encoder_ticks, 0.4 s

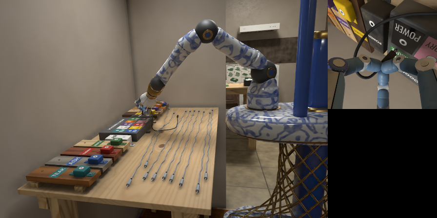R joints -31 50 -29 96 -64 22 3, 686 -45 100, 55 -53 -65, 43 84 -32, 1, tips 0 -9 133, 6 3 130, -8 6 134. Torso joints 580. Base. Camera 244 1155 395, 25 -94 -23, -97 -24 -6
1699,2619,1722,3138,1317,2304,2084,1,0,-9,133,6,3,130,-8,6,134,580,0,0,2048

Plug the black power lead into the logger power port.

1699,2618,1722,3139,1317,2303,2084,0,0,-4,130,5,3,130,-2,1,128,580,0,0,2048
